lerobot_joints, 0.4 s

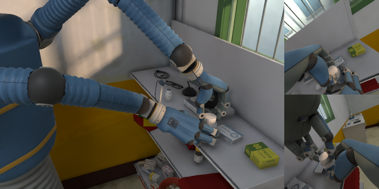R joints 92 -17 54 63 32 53 -2, 838 321 52, 47 67 -57, 82 -57 0, 57, tips 26 32 198, 42 115 200, 12 115 199, -19 69 90. L joints 129 -7 -2 80 -47 -34 92, 844 330 125, 0 0 -100, -65 -76 0, 45, tips 27 -38 198, 42 -109 199, 11 -111 199, -18 -65 103. Torso joints 366. Camera 968 -629 710, -36 81 -46, 92 40 -2
{"right_j1.pos": 91.9, "right_j2.pos": -16.7, "right_j3.pos": 53.9, "right_j4.pos": 63.4, "right_j5.pos": 31.8, "right_j6.pos": 53.2, "right_j7.pos": -2.4, "right_grip.pos": 37, "right_thumb_x.pos": 26.3, "right_thumb_y.pos": 31.8, "right_thumb_z.pos": 197.9, "right_index_x.pos": 42.2, "right_index_y.pos": 114.8, "right_index_z.pos": 200.0, "right_middle_x.pos": 11.6, "right_middle_y.pos": 114.6, "right_middle_z.pos": 199.3, "right_ring_x.pos": -18.7, "right_ring_y.pos": 68.8, "right_ring_z.pos": 90.3, "left_j1.pos": 128.8, "left_j2.pos": -7.2, "left_j3.pos": -1.8, "left_j4.pos": 80.4, "left_j5.pos": -46.6, "left_j6.pos": -34.4, "left_j7.pos": 91.6, "left_grip.pos": 30, "left_thumb_x.pos": 26.6, "left_thumb_y.pos": -38.3, "left_thumb_z.pos": 197.6, "left_index_x.pos": 42.0, "left_index_y.pos": -108.6, "left_index_z.pos": 199.5, "left_middle_x.pos": 11.2, "left_middle_y.pos": -110.7, "left_middle_z.pos": 199.2, "left_ring_x.pos": -18.3, "left_ring_y.pos": -64.7, "left_ring_z.pos": 103.3, "t1.pos": 365.7}

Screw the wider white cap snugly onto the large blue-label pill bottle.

{"right_j1.pos": 91.8, "right_j2.pos": -16.8, "right_j3.pos": 53.9, "right_j4.pos": 63.3, "right_j5.pos": 31.8, "right_j6.pos": 53.2, "right_j7.pos": -2.4, "right_grip.pos": 27, "right_thumb_x.pos": 28.4, "right_thumb_y.pos": 64.6, "right_thumb_z.pos": 190.9, "right_index_x.pos": 40.3, "right_index_y.pos": 97.0, "right_index_z.pos": 196.0, "right_middle_x.pos": 10.8, "right_middle_y.pos": 98.6, "right_middle_z.pos": 194.4, "right_ring_x.pos": -18.7, "right_ring_y.pos": 68.9, "right_ring_z.pos": 90.3, "left_j1.pos": 131.5, "left_j2.pos": 0.0, "left_j3.pos": -0.3, "left_j4.pos": 86.8, "left_j5.pos": -56.6, "left_j6.pos": -17.4, "left_j7.pos": 75.3, "left_grip.pos": 19, "left_thumb_x.pos": 29.5, "left_thumb_y.pos": -69.3, "left_thumb_z.pos": 190.2, "left_index_x.pos": 39.9, "left_index_y.pos": -94.1, "left_index_z.pos": 196.0, "left_middle_x.pos": 10.2, "left_middle_y.pos": -97.1, "left_middle_z.pos": 194.6, "left_ring_x.pos": -18.3, "left_ring_y.pos": -64.7, "left_ring_z.pos": 97.3, "t1.pos": 365.6}
